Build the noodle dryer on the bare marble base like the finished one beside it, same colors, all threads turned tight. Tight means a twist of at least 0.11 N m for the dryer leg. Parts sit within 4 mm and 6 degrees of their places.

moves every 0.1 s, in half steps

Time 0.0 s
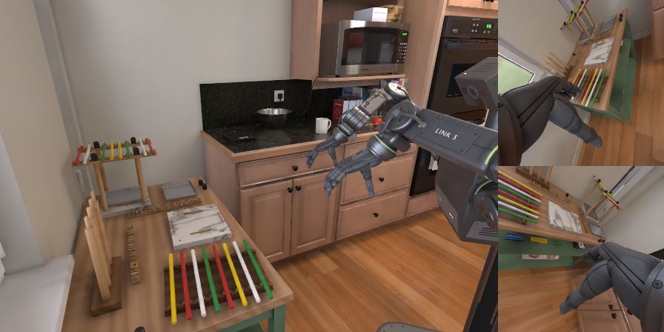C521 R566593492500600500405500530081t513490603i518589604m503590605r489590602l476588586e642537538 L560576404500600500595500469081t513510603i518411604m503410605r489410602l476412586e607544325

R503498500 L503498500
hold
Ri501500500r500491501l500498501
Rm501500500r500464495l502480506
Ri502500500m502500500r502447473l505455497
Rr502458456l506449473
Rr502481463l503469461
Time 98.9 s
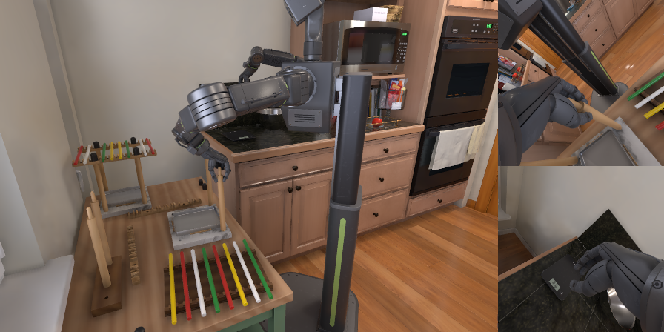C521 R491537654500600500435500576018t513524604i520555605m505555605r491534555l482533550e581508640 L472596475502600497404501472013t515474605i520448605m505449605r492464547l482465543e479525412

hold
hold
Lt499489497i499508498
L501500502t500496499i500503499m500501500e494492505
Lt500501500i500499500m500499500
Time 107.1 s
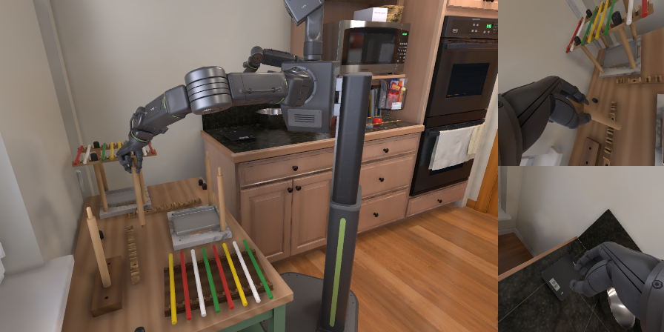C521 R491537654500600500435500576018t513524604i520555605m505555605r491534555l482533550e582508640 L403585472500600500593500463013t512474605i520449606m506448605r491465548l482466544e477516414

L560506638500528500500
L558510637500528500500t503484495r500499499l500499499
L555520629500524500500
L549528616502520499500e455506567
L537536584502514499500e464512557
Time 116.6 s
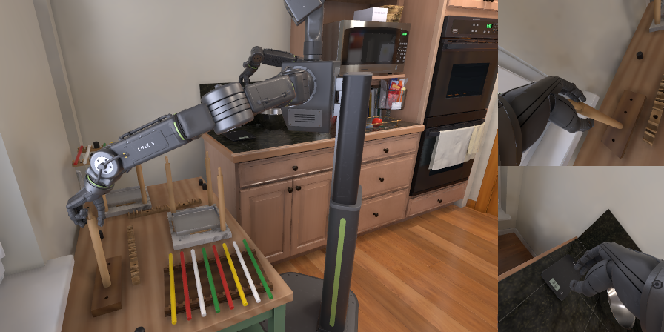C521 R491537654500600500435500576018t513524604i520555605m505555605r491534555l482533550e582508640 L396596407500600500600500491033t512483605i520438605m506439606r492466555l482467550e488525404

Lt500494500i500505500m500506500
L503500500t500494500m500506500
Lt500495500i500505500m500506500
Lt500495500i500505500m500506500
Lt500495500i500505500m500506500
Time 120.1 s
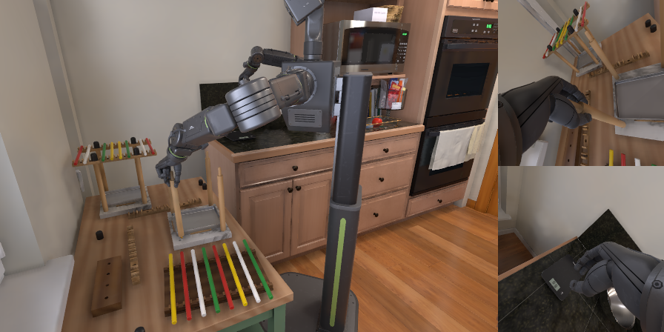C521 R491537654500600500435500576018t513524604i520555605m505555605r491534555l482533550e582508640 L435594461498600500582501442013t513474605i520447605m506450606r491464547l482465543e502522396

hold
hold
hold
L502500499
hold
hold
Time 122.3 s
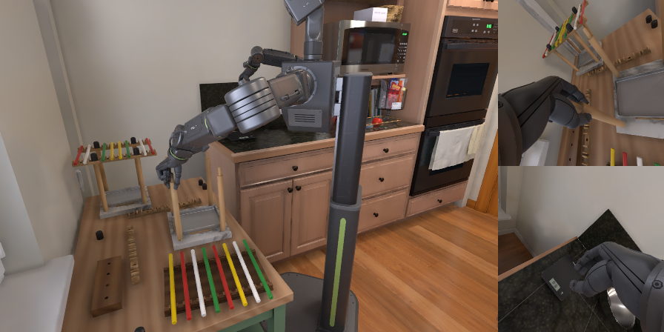C521 R491537654500600500435500576018t513524604i520555605m505555605r491534555l482533550e582508640 L435595460497600498582501442013t513474605i520447605m506450606r491464547l482465543e502522396

L501506502497500500500
L503506503497506500500
L503506503497534500500
L503504500499564498500
L502502499500588500500t501487496i499506499
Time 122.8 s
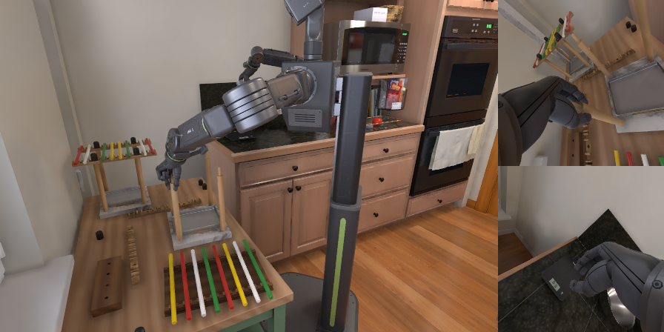C521 R491537654500600500435500576018t513524604i520555605m505555605r491534555l482533550e582508640 L435596460497600496571500429013t513474605i520447605m506449606r491464547l482465543e501522396

L502502499501596502500t501485495i499507498m499508496
L501502502501600502500t501484495i499508498
L501502502503600500500
L501500502503602500500e441508532
L501500502503596500500
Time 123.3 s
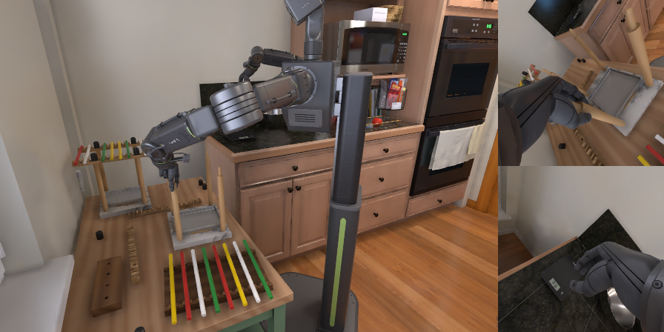C521 R491537654500600500435500576018t513524604i520555605m505555605r491534555l482533550e582508640 L435596460495600501498500400012t513474605i520448605m505450605r491464547l482465543e493524400

L501500502502568499500
hold
hold
hold
hold
L503500500t500488496i499506498m500505498
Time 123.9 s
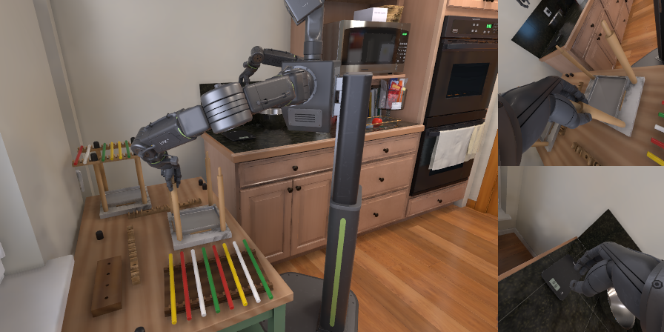C521 R491537654500600500435500576018t513524604i520555605m505555605r491534555l482533550e582508640 L435596461496600502476501403013t513474605i520448605m505450605r491464547l482465543e488525404

L503498500t500496499i500502499m500502499
Lt500501500i500499500m500499500
L503496500t500501500i500498500
L503480500t500501500i500498500m500498500
L503462500t500502500i500497500m500497500
L503440500t500505500i500495500m500493500r500501501l500501501
L502426499t500508499i500493500m500491500r500501504l500500502
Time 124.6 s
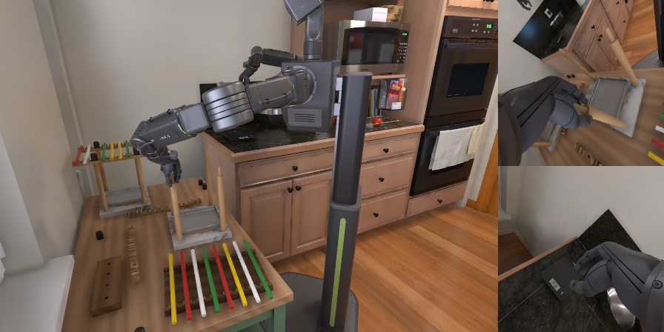C521 R491537654500600500435500576018t513524604i520555605m505555605r491534555l482533550e582508640 L435591461496600502476501403021t513478605i520444605m505446605r491464548l482465543e489524403

L502406499t500505499r500501503l500501503
L502394499r500502503
L502404499r500501504l501502504
L503428500
L503460500m501500500r500499503
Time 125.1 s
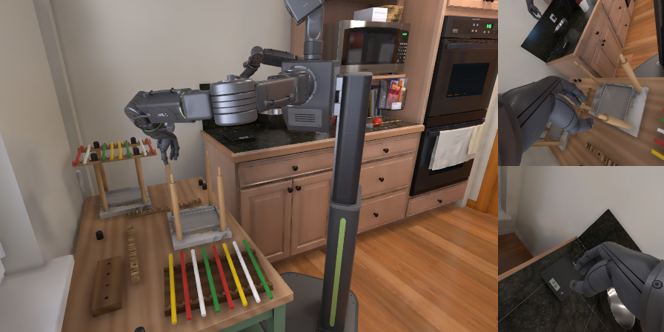C521 R491537654500600500435500576018t513524604i520555605m505555605r491534555l482533550e582508640 L435571461496600502476501403032t513483604i520438605m505439605r492466554l482467548e492521401

Lr500500502l500500502
L502494499
hold
hold
B500500501
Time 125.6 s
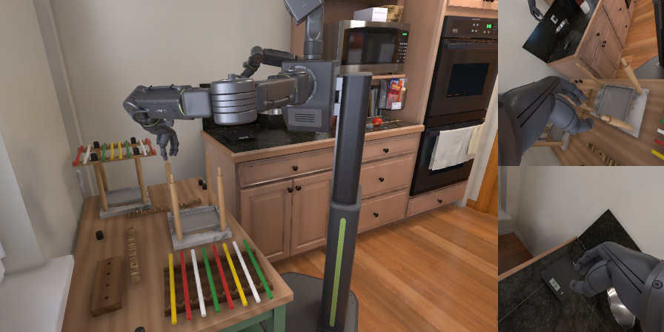C521 R491537654500600500435500576018t513524604i520555605m505555605r491534555l482533550e582508640 L435569461496600502476501403032t513483604i520438605m506439605r492466555l482467550e492520401

L503500500 B501498507
B504495520
B507491535
B509488548
B511486559
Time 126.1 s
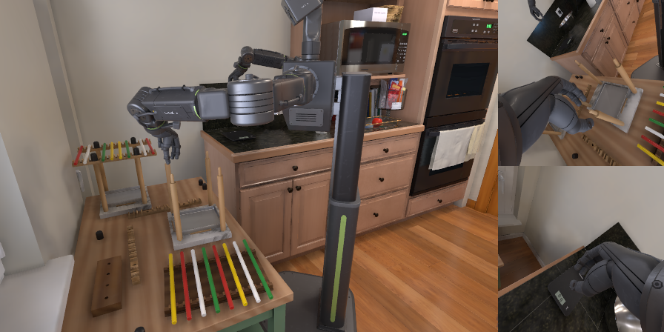C521 R474537649500600500427500568018t513524604i520555605m505555605r491534555l482533550e568508645 L440569451496600502487501401032t513483604i520438605m506439605r492466555l482467550e501520399

B513484568
B514483573
B515482576
B515483575
B514483571
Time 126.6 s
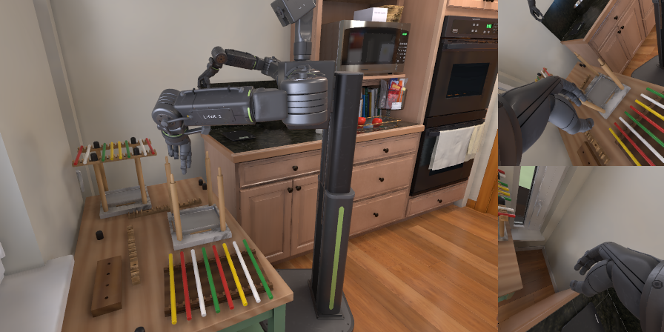C521 R436537630500600500411500546018t513524604i520555605m505555605r491534555l482533550e529508651 L456569430496600500514501401032t513483604i520438605m506439605r492466555l482467550e528520396

B512485564
B510487555
B508490543
B506493530
B503497515
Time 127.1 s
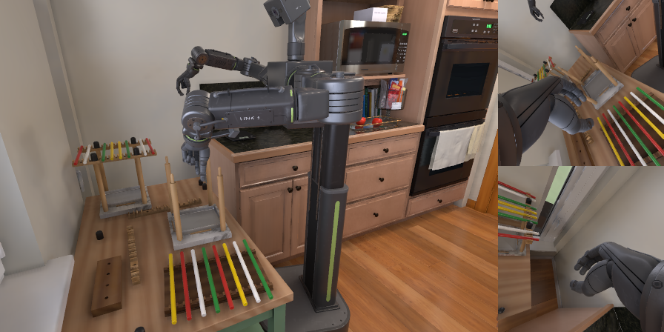C521 R415537614500600500405500531018t513524604i520555605m505555605r491534555l482533550e501508649 L468569419496600500530501405032t513483604i520438605m506439605r492466555l482467550e547520398

hold
hold
hold
hold
hold
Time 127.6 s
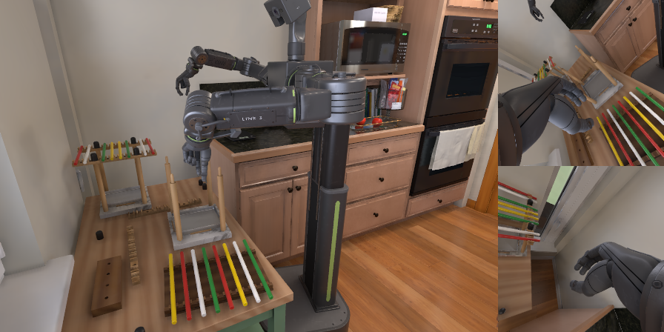C521 R416537613500600500405500531018t513524604i520555605m505555605r491534555l482533550e500508649 L468569419496600500530501405032t513483604i520438605m506439605r492466555l482467550e548520398

R501490486500488500500t500498500i500502500m500502500 L501486510499488498500
R503484469499474498500t500493500i500507500m500507500 L502472521496474498500
R504488439499454496500 L506468545495452497500
R505500420499438493500 L509476563490436495500
R505516407499426493500 L508490577491422492500
